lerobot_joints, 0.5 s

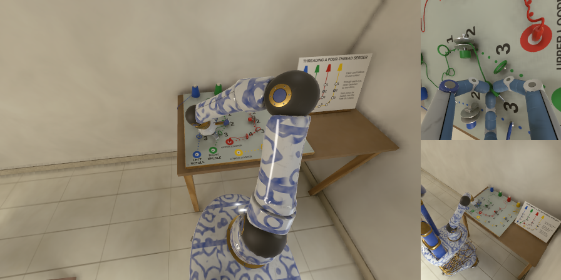R joints 22 31 54 117 -75 55 -65, 539 70 800, 43 -32 -84, -67 51 -54, 9, tips 0 -12 131, 12 6 132, -12 6 132. Torso joints 367. Base. Head -6 51. Camera 16 143 1386, 62 -7 -78, -11 -99 0
{"j1.pos": 21.5, "j2.pos": 31.3, "j3.pos": 53.6, "j4.pos": 116.9, "j5.pos": -74.9, "j6.pos": 55.0, "j7.pos": -65.1, "grip.pos": 7, "thumb_x.pos": 0.0, "thumb_y.pos": -11.8, "thumb_z.pos": 131.3, "index_x.pos": 11.8, "index_y.pos": 5.8, "index_z.pos": 132.0, "middle_x.pos": -11.7, "middle_y.pos": 6.1, "middle_z.pos": 131.9, "t1.pos": 367.4, "forward.pos": 0.0, "left.pos": 0.0, "turn_left.pos": 0.0, "pan.pos": -6.5, "tilt.pos": 51.4}

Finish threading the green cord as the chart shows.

{"j1.pos": 19.2, "j2.pos": 33.2, "j3.pos": 51.9, "j4.pos": 116.7, "j5.pos": -76.9, "j6.pos": 55.6, "j7.pos": -61.8, "grip.pos": 5, "thumb_x.pos": 0.0, "thumb_y.pos": -11.6, "thumb_z.pos": 131.3, "index_x.pos": 10.7, "index_y.pos": 6.0, "index_z.pos": 130.9, "middle_x.pos": -9.8, "middle_y.pos": 5.6, "middle_z.pos": 130.9, "t1.pos": 367.4, "forward.pos": -0.2, "left.pos": 0.0, "turn_left.pos": 0.0, "pan.pos": -6.4, "tilt.pos": 51.4}
